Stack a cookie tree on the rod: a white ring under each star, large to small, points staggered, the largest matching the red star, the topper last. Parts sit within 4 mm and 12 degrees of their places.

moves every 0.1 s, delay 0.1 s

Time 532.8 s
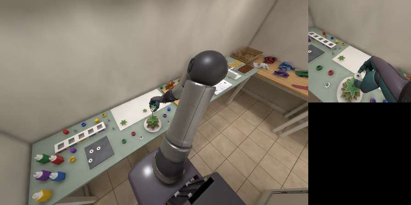C549 R497663374473593475432500574011t516530624i515565625m507545562r490543555l478542551e537545319

R501515499
R501516499
R500517499
R500525498e515517517
R500533498e520524522
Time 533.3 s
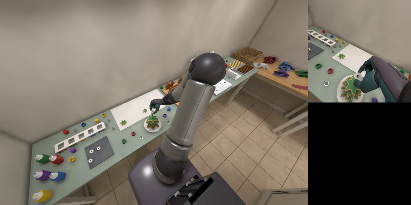C549 R497670374473593475432500574010t515530624i515565625m507545562r490543555l478542551e540548323

R500540499e524530526
R500542499e523533526
R500536499e520530522
R500526499t499510498e515523516
R500515499
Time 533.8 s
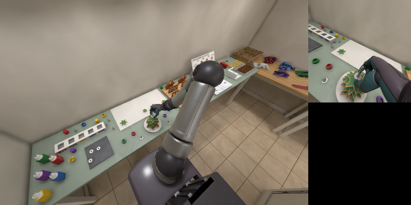C549 R497686373472593475432500574010t515530624i515566625m507545562r490543555l478542551e548560333

R500507499
hold
hold
hold
Rt500505498i501495499
Rt501500500i500499500
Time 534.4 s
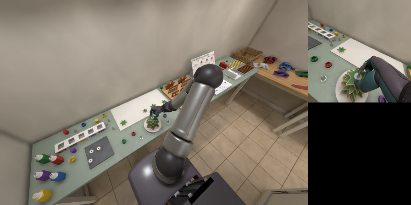C549 R497691374473593475432500574010t514530624i515566625m507545562r490543555l478542551e551564336

Rt500498500i500502500
Rt500496500i500504500
Rt500488500i500511500m500499503r500499502l500499501
Rt500484500i500515501m500499506r500496504l501498505
Rt501488500i500510500r500499505l500499504
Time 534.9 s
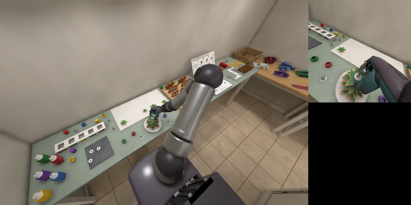C549 R497691374473593475432500574023t514521625i515574625m507544564r490543557l478541551e551564336

Ri500504500m500500506r500499503l501498504
Rm499500506r500501504l500499504
Rr500500504l501499504
R501495500m500500503
R503486501r500500502
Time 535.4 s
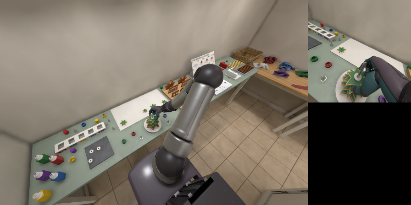C549 R497690374473593475432500574036t515512624i515581625m506544573r490541564l479539558e551564336

R506476510500503500500l500500501
R508470522500507500500r500499501
R508473537500512500500r500499501
R507483549500515500500e489497502
R505496556500518500500
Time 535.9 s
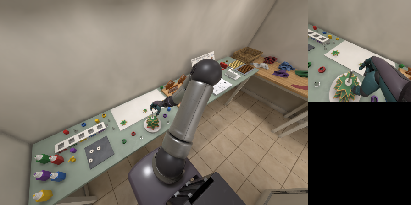C549 R500681383471593478440500580036t515512625i515581625m506544574r490540566l479539560e545558333

R503507557500520500500
R501517554500521500500
R500523551501522500500e507530524
R499529548501522500500e515537524
R499534546501522500500e526547523
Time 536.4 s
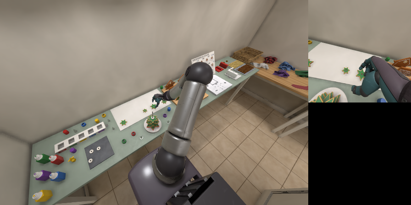C549 R500686407465593487465500594036t515512625i515581625m506544574r490540566l479539560e543564340

R499535539501520500500e532551519
R499532529500516500500e515541518
R500528520499512500500e488524519
R500525517500510500500e466512521
R499525517501509499500e456510522
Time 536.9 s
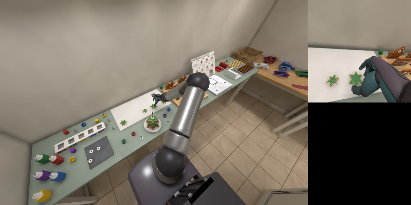C549 R499699421463593495488500599036t515512625i515581625m506544574r490540566l479539560e549582349

R499529515501509499500e457515521
R500528511500507499500e464517518
R500520506500505500500e475513512
R500511502e485508507
R500504500e492503503
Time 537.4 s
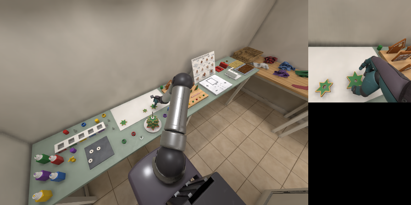C549 R499710427463593499500500600036t515512625i515581625m506544574r490540566l479539560e535587357

R500502499e496502502
Re498501501
hold
hold
R500507497501501500500
R499514496
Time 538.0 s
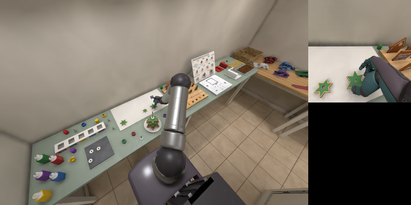C549 R499712427463593500501500600036t515512625i515581625m506544574r490540566l479539560e533588358

R499518495500502499500
R500516497
R500511497
R500507498
R500503499
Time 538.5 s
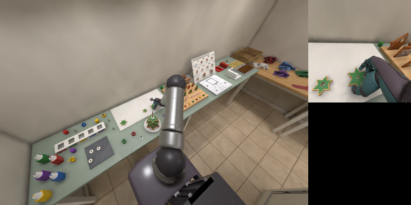C549 R499718426463593501503500600036t515512625i515581625m506544574r490540566l479539560e528592360

hold
hold
hold
Rt500505500i500495500
hold
Ri500495500
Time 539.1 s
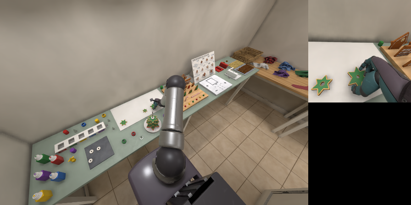C549 R499719426463593501503500600035t515512625i515580625m506544574r490540566l479539560e527593360

Rt499504500i500495500
Rt499504500i500495500
Rt499501500i500498500
Rt500506499i501495499m500500499r500500499l500501499
Rt500510498i501490498m500500497r500500497l501500497
R500495498t500512498i501489498l501500497
R500485498t500513498i501489498m500500497r500500497l501500497
R500472494i501488498m500500497r500500497l501500497
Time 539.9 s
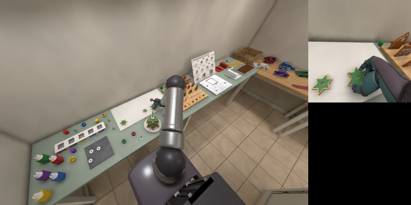C549 R499719426463593501503500600028t516516624i515574625m507544572r490540563l479539557e527593360

R499459487501499500500m500500497
R499450478m500500497r500500497l500500498
R499443472500498501500
R499439467500497501500m500500497r499501497l500501498
R499438464
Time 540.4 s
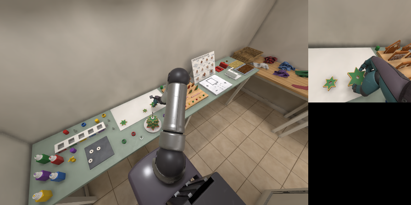C549 R499702420463593501502499600028t515516624i514574625m507544567r491540559l479539554e529577353

R498439462500497500500m500500497
R497441460499496500500r500501499l500501499
R498444456499496500500
R499448451499496500500m500501499r500501499l500501499
R498455445500497500500
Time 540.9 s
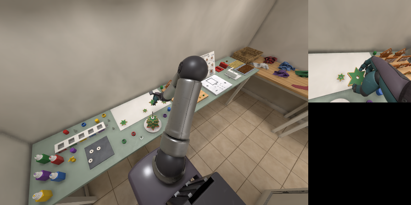C549 R498676405463593499498500600028t515516624i514574625m507544564r490541557l479541552e535555333

R497465439500497500500
R497478439r500502499
R497491444499498500500
R498499457
R499502473
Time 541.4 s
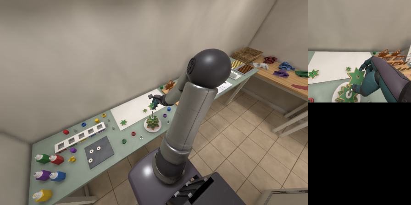C549 R497662381463593498494499600028t515516624i514574625m507545563r490543556l478541551e534540311

R499502487500499501500
R500502494
hold
hold
R500500499
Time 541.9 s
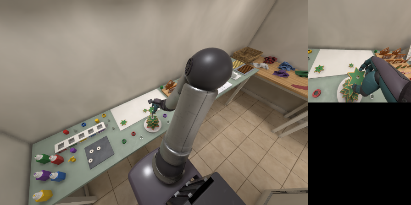C549 R497663374463593498493500600028t515516624i514574625m507545563r490543556l478541551e532539308

hold
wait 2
R500505500
R500510501
R501514501
R501515500
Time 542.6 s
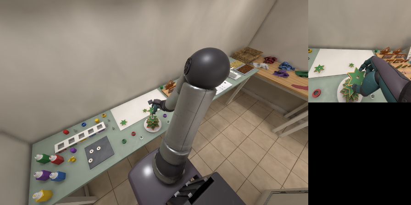C549 R497665374463593498493500600028t515516624i514574625m507545563r490543556l478541551e532539310

R501514500
R500516499
R500521499
R500527499
R501534499
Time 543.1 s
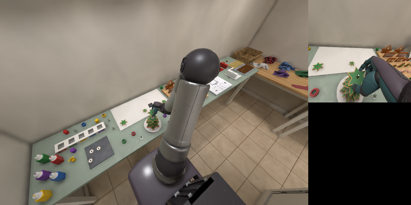C549 R497673374463593498493500600028t515517624i514574625m507545563r490543556l478541551e531543319

R501538499
R501533499
R501525499
R500514499
R500507499
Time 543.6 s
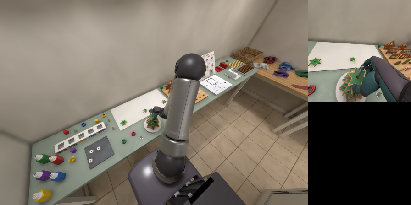C549 R497687374463593497493500600028t515517624i514574625m507545563r490543556l478541551e530553333

hold
hold
hold
Rt501509499i501491499
Rt500503500i500497500
Rt500499500i500501500
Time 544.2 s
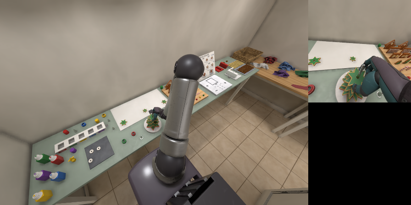C549 R497688374463593498493500600028t515517624i514574625m507545563r490543556l478541551e530555336

Rt500497500i500503500
Rt500495500i500505500
Rt500494500i501507500m500499505r500498504l500500503
Rt500497500m500500506l500499503
Ri500502500m500500506r500498507l501498506
R501498499t500501500m500500506r500500504
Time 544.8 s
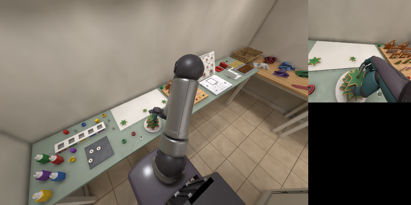C549 R497688374463593498493500600038t515510624i515582625m507544568r490541559l478541554e530555336

R503489499r500500504l500500503
R505478498500499500500m500499503l500500502
R503463496500496500500m500499502r500500502
R497454493500494500500
R482454488500491500500r500499501l500500501
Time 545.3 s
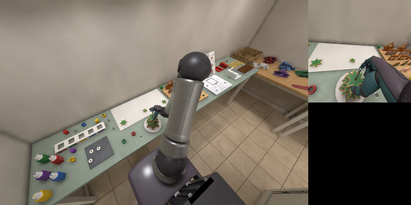C549 R498680373463593497491500600037t515511624i514582625m507543574r490541565l479539559e532550329

R466462483500489500500
R452475478500487500500r500499501
R443487475500486500500
R439497475500485500500
R438503474500484500500
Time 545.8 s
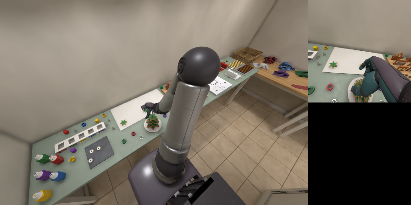C549 R481667365464593491474500596037t515511624i514582625m507543574r490540566l478539560e528540314

R439508475500483500500
R439511475500483500500
R439513475500482500500
R439515475500482500500
R440516475500481501500
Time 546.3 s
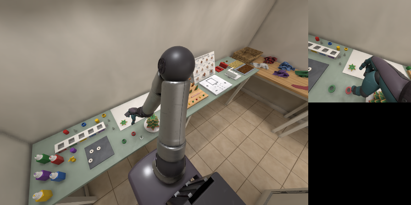C549 R454671354468593482450500587037t515511624i514582625m507543574r490540566l478539560e515542320

R441518474500481501500
R442518473500482501500
R443519472500482500500
R443520471500482500500
R444521471500482500500e458526514
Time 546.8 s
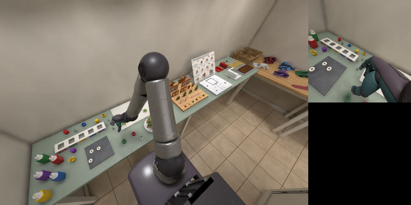C549 R429679343475593473428500569037t515511624i514582625m507543574r490540566l478539560e500551330

R446523469500483501500
R448526468500484501500
R451529466500485500500
R455533466500486500500
R459539468500487500500
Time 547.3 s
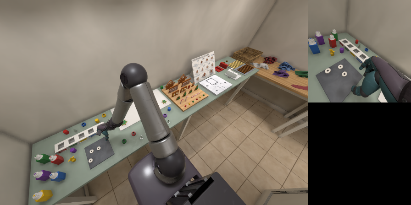C549 R408689330481593468414500551037t515511624i514582625m507543574r490540566l478539560e482563335

R464543471500488501500
R471543478500490501500
R480539485500493501500
R489527492
R496516497501498500500
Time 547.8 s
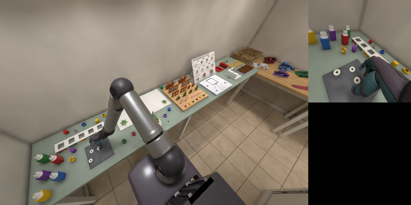C549 R393708319487593465406500535037t515511624i514582625m507543574r490540566l478539560e466581338

R500507499
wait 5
R502499500
hold
hold
R502506504t500505500i501495500
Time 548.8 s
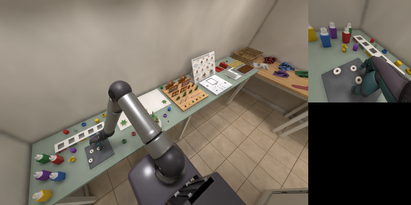C549 R392711318488593466406500534037t515511624i514582625m507543574r490540566l478539560e463585338

R503514506499500501500
R503518507i500495500
R502516505t500504500i500495500
R501511503t500504500
R501507501t500504500i500497500
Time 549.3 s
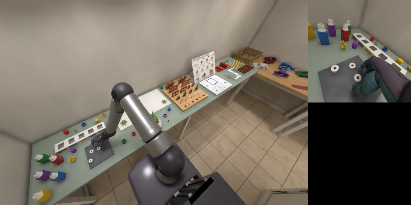C549 R393716320487593465406500534028t515516624i515576625m507543574r490540566l478539560e464591342

Rt500501500i500498500
Rt500505499i500493499m500500498r500501499l501500499
Rt500501500i500498500m500501500r499500500l501500500
Ri500502500
Rr500500501
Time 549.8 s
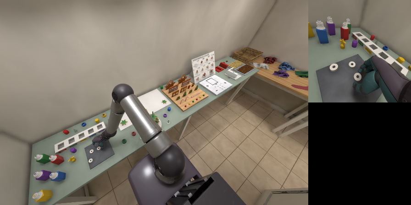C549 R393718321487593465406500534020t515522624i515569625m507543573r490540566l479539559e464593342

Ri500502500
Rt500505500i500496500
hold
Rt500505500i500495500
Rt500504500i500495500
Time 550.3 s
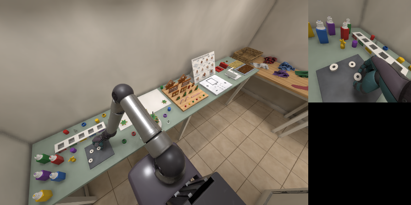C549 R393718321487593465406500534017t515525624i515569625m507544574r490540566l479539560e464593342

Rt500504500i500495500
Rt500504500i500495500
Rt500499500i500499500
Rt500503499i500496499m500499499r500500499
Rt500508498i501492498m500499497r500500497l500500498
Rt501512497i502490497
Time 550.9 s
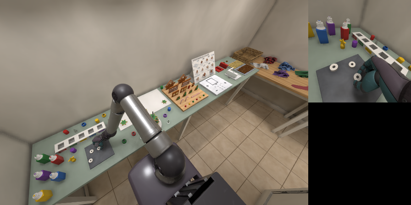C549 R393718321487593465406500534012t515527624i515565626m507544574r490540566l479539560e464593342

R501494499m500500497r500500497l501500497
R502484499t501512497i501489497m500500497r500500497
R505473502m500500497r500500497l501500498
R512467505500501500500m500500497r500500497l500500498
R524465511500502500500t501511497m500500497r500500497l500500498
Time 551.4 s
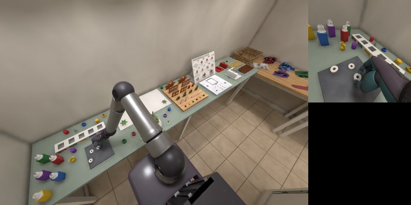C549 R393713321487593465406500534010t515529624i515563625m507543569r490540561l479540556e465589342

R538464517500504500500
R548464522500505500500m500500497r500501497l500501498
R553465525500506500500e552465506
R555467526500507500500
R556469527500507500500m500501498r499501499l500501498
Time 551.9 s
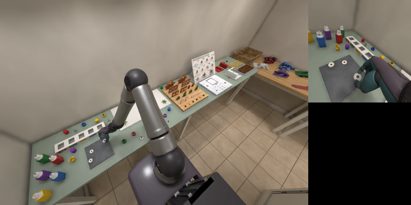C549 R408699329485593466408500540009t515529624i515563625m507544565r491541557l479540553e481574344

R557470527500508500500
R558471527500508500500
R558472526500508500500r500502499
R558472526499508500500
R555474525499508500500
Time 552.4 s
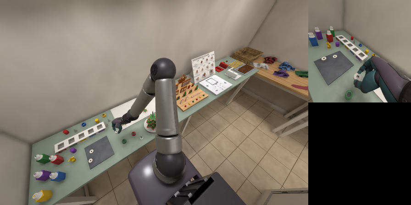C549 R434685342480593469414499551010t515529624i515563625m507545563r490542556l478541551e509562344

R551477524499508499500
R547479523500508500500
R545479522500507500500e602539483
R546478523501507500500e595544475
R550476524500507500500
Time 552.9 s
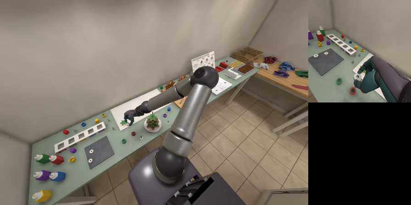C549 R452676351478593470420500560010t515529624i515563625m507545563r490543556l478541551e551569340

R554475526500508500500
R558476527500508500500
R559478527500507500500
R559481528500507500500e544532454
R557485527500506500500
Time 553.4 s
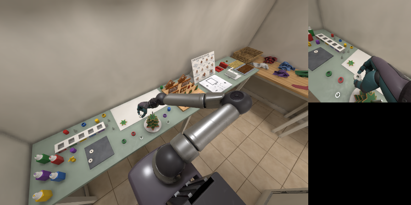C549 R475666363475593473427500569010t515529624i515563625m507545563r490543556l478541551e582585323

R552491524500505500500
R542496519
R526500513
R513501507500501500500
R505501503
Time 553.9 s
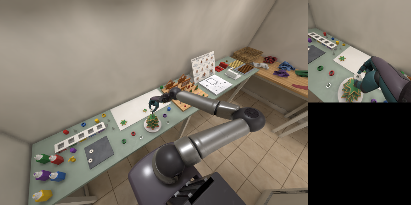C549 R496662374472593475432499573010t515529624i515563625m507545563r490543556l478541551e593595309

hold
hold
R500500499
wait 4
R498500499
hold
R498500498
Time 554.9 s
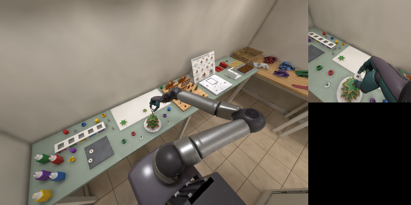C549 R497663374472593475432500574010t515529624i515563625m507545563r490543556l478541551e594595309

hold
R499500499
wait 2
R499506500
R499512500
R499516500
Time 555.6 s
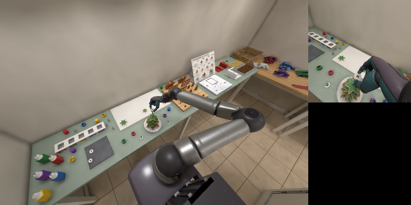C549 R496663374472593475432500574010t515529624i515563625m507545563r490543556l478541551e593595309

R500517499
R500518499e501511505
R500521499e501511505
R499530499e501517508
R499537499
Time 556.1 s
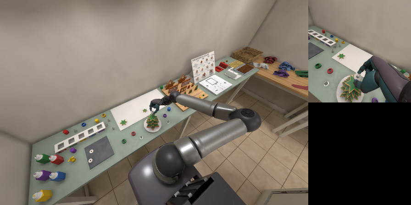C549 R496671374472593475432500574010t515529624i515563625m507545563r490543556l478541551e594599311

R499536499
R500529499
R500517499
R500508499
Rt500510498
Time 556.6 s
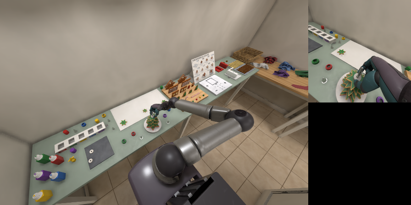C549 R496685374472593475432500574010t515529624i515563625m507545563r490543556l478541551e594606315

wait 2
Rt500505499i501494499
Rt500500499i500500501
Rt500498500i500502500
Rt500496500i500504500
Rt500490500i500511499m500500502r500499502l500499501
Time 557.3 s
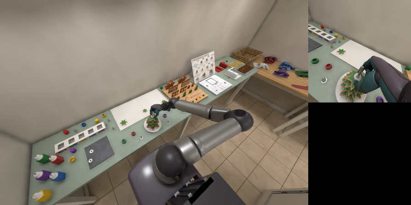C549 R497686374472593475432500574012t515528624i515565626m507544563r490543556l478541551e593606315

Rt500487500i500514499m500499506r500497503l500498505
Rt500491500i500510500r500499505
Ri500504500m499500506r500499503
Rm499500506r500500502l501500502
Rr500500502
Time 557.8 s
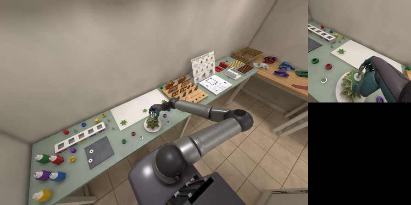C549 R497686374472593475432500574031t515515624i515579625m507544569r490541560l478539555e593606315

R500494500m500500503r500500502l500500502
R502485502r500500502l500500502
R501472500500501500500r500500502
R498460496500503500500r500500502l501500502e499473488
R486457490500505500500r500500502e494463492
